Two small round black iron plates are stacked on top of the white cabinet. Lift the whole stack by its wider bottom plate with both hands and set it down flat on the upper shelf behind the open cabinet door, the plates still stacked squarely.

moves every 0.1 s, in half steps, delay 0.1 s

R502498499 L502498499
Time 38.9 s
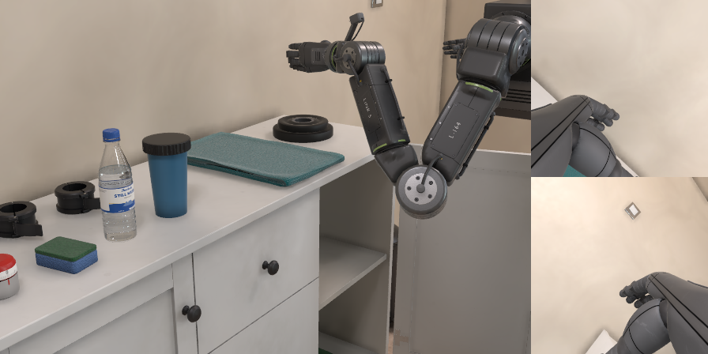C520 R633574737400509501501506600081t513490603i518589604m503590605r489590602l476588586e705618664 L526558628507509599600498493080t513510603i518411604m503411605r489410602l476412586e571613543

Lt506497501i500497499m500499500
Lt531478501i501492497m500492499r500497499
Lt548452489i503480488m500481496r499489496l498496498
Lt541431472i504474481m500470487r497477488l495492494
Lt508427461i504477481m500472483r496475483l492487489
Lt487449470i502487487m500486490l492488488
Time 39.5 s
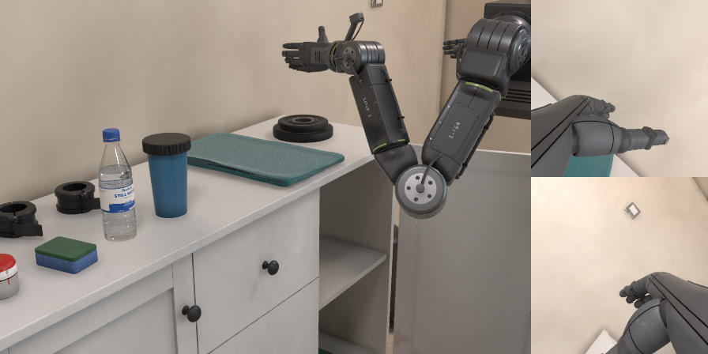C520 R633574737400509501501506600081t513490603i518589604m503590605r489590602l476588586e705618664 L526558628507509599600498493053t567453586i521390592m503384597r487392594l473408583e570613543

Lm500492493r498491491
Lt489490494i500496496m500496496
Lt494495498
R500502500 Lr500499499
R491508504498498501500 Li501497496
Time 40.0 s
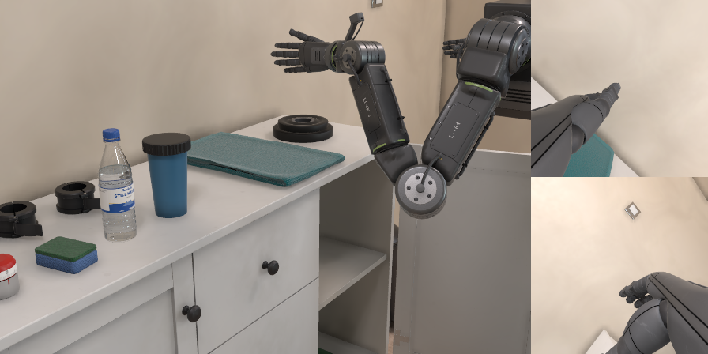C520 R633574737400509501501506600081t513490603i518589604m503590605r489590602l476588586e705618664 L526558628507509599600498493025t548414563i522381583m503372586r485379582l467399575e570613543

R471520514496496501500e475508513 Li501498498
R445534526493494500500e456514525
R412550536492490499500e433520537 L502500499i500498498
R373566537492484496500e411520548
R333576530493478490500e393516560
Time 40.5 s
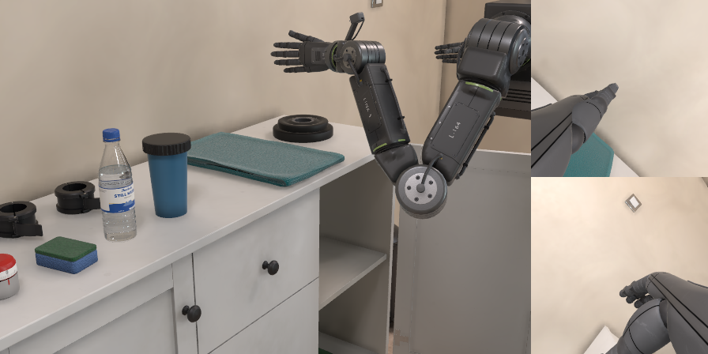C520 R624579741400509497497509600081t513490603i518589604m503590605r489590602l476588586e697621669 L526558628507509599600498493025t547413563i523378580m503372586r485378582l467399574e571613543

R289582515497470482500e374508569
R252582492504464475500
R227578464514458465500
R214572436527454455500e340464584
R220566414541450445500e339446585
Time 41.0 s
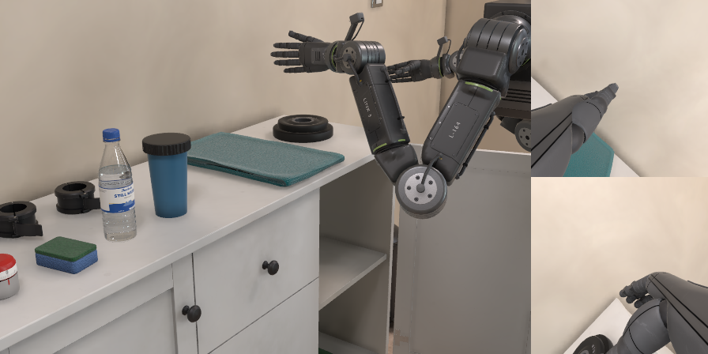C520 R582595741405522476477511597081t513490603i518589604m503590605r489590602l476588586e670620682 L526558628507509599600498493025t547413563i523379581m503372586r485378582l467399574e571613543

R238560403556450438500e344428581
R270556409571454435500e352414575
R309550427583460434500e363402567
R351542456591466435500e377394559
R388530491596474438500e394392549
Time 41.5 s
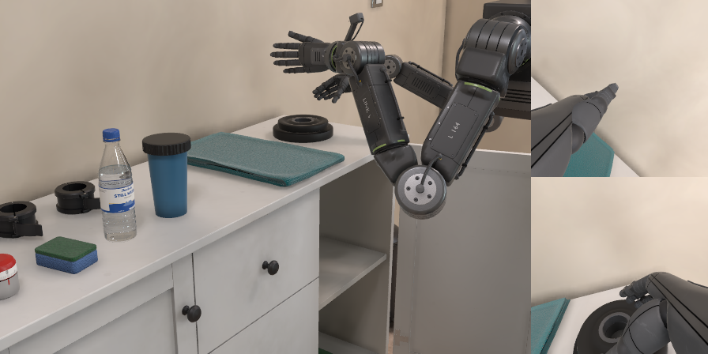C520 R535609724433567468449490585081t513490603i518589604m503590605r489590602l476588586e643605696 L526558628507509599600497493025t547413563i523379581m503372586r485378582l467399574e571613543

R422516523595480444500e411394541
R447502547589486452500e427402532
R469490558576492458500e442414523
R483482560563496468500e456430518
R493480548546498478500e470452510
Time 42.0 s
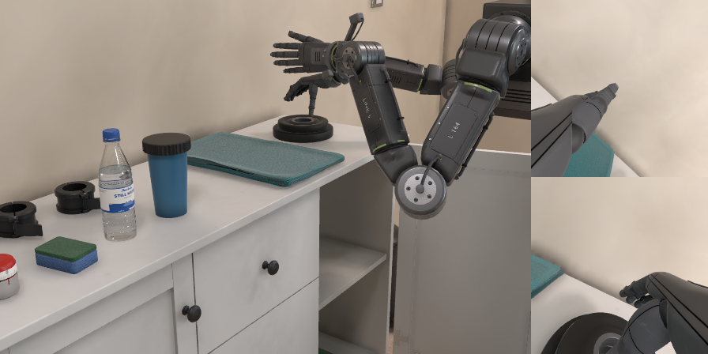C520 R522612730463593509432466565081t513490603i518589604m503590605r489590602l476588586e629587703 L526558628507509599600498493025t547413563i523379581m503372586r485378582l467399574e571613543

R498484531528500487500e482470506
R502490516
hold
hold
hold
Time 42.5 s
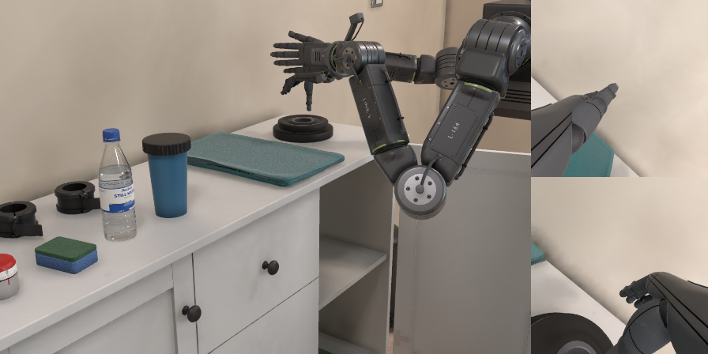C520 R522610736471592524429462559081t513490603i518589604m503590605r489590602l476588586e627584704 L526558628507509599600498493025t547413563i523379581m503372586r485378582l467399574e571613543

hold
hold
hold
R504496499
hold
hold
R504498499
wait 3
R500504500499500498500 L504500499502500499500
R496510505498500497500 L506504501502502496500
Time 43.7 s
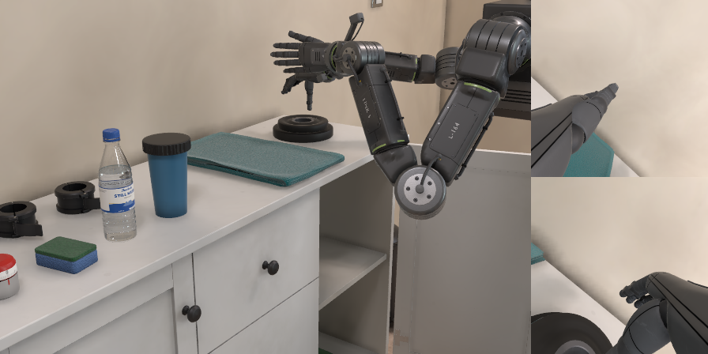C520 R522610736471593524429462559081t513490603i518589604m503590605r489590602l476588586e627584704 L526558628507509599600497493025t547413563i523379581m503372586r485378582l467399574e571614543

R488524511495500494500 L511512504509506488500
R480538517493500490500 L517522510513512480500
R480546517492500489500 L530538517519516471500
R484550515493500490500 L541552525522520466500
R492552509495500494500 L554566529526522461500
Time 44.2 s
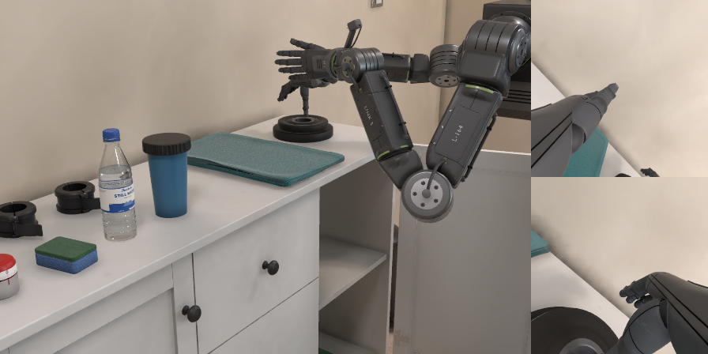C520 R519617739476595520427469561081t513490603i518589604m503590605r489590602l476588586e620581699 L529563630515499599598486485025t547413563i523379581m503372586r485378582l467399574e577617544

R498556504 L564574532527524460500
R501556502 L571580535527524460500
R503554500 L573584535527524460500
R503542498 L576584536526524458500
R506530495 L576586536526524458500
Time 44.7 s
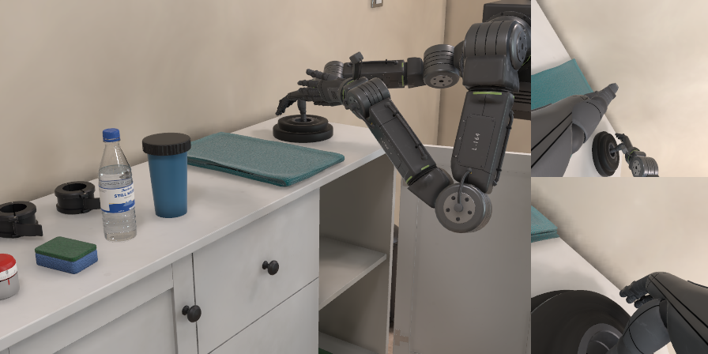C520 R518628740478596519426471561081t513490603i518589604m503590605r489590602l476588586e616581695 L542577636527475593587465466025t547413563i523379581m503372586r485378582l467399574e596623544

R512514489 L576586536526524458500
R524506482 L576586536526522461500
R537500473 L577586537526522461500
R548500464 L577586537525522459500
R553500458e568542534 L576586538526524458500e548500507
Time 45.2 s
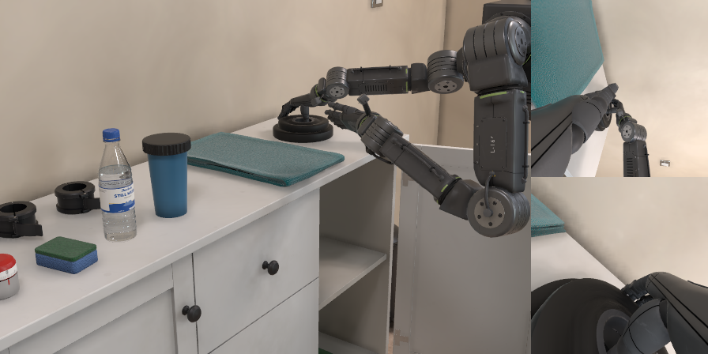C520 R521629736477596519426470561081t513494604i518594602m503590605r489590602l476588586e622587698 L556593643530452582569452446025t547413563i523379581m503372586r485378582l467399574e610623542

R553500458i499494502 L576586538526524458500e537500513
R542500466t500493498i499494502 L574586540527524460500e528504521
R528502477t501492497i499494502 L569586543526524461500e523506531
R510502493t501491497i500495502 L566586546526524461500e517510540
R495502504t501490497i500495502 L563586548525524459500e510510547
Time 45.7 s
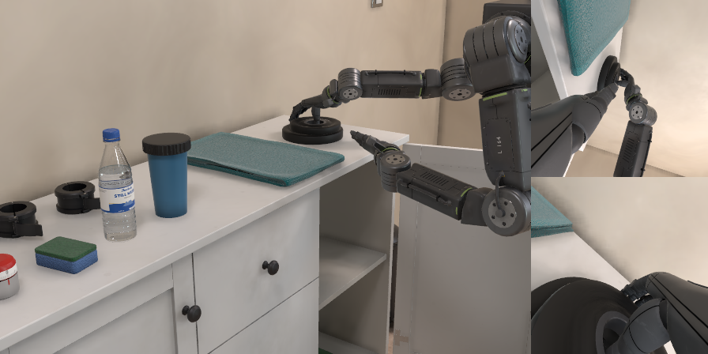C520 R528629731477595519426470561081t512495605i518590604m503590605r489590602l476588586e631591701 L570609651526430567545447428025t547413563i523379581m503372586r485378582l467399574e617624547

R481500514t501489496 L561584549526524458500e505512556
R474500522499500498500t501490496 L555582551526522458500e506512568
R476502521495500494500t500493497 L550576550527522460500
R481504514490500490500t500499500i500502499 L543568548526522461500
R487508510484500482500t499504502i500503499 L535554541524522465500e488506571
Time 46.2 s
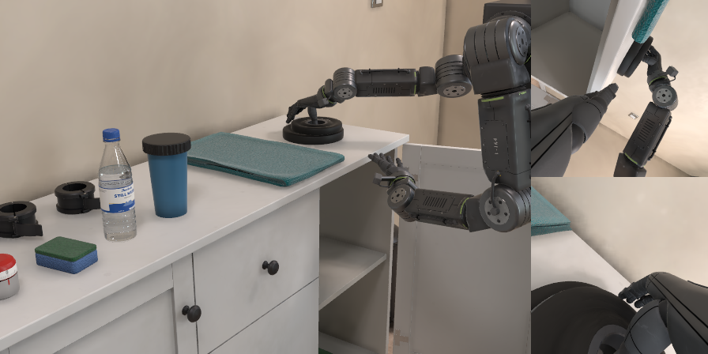C520 R524630735480596517426474561081t513484601i518585605m503590605r489590602l476588586e625587699 L580624660514414549519453414025t547413563i523379581m503372586r485378582l467399574e619626560

R494512505481500477500t500513504i500499500m500497500r500497500l500498501 L527542533519518468500e477506552
R497508502484500479500t500509503i500501500m500495500r500495500l500497502 L517528522513514478500e472504533
R499506498488500484500t500506502m500495500r500495500 L510516513509508486500e476504518
Ri500501500m500495500r500495500
Rt500502500m500495500r500495500l500497502
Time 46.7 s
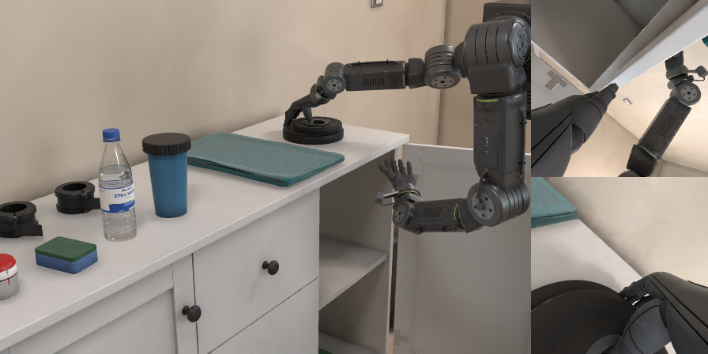C520 R523632735491599507423488563081t512492604i518588605m503585605r490584602l476585587e617581695 L583630665504408540504461408025t547413563i523379581m503372586r485378582l467399574e615627567

Rt500505501i500497501m500499500l500496502
Rt500518503i500490503m500496501
Rt501532502i499481504m500491501r500495501
Rt502542497i499475503m500486500r500492501
Ri499475503m500487500r500491501
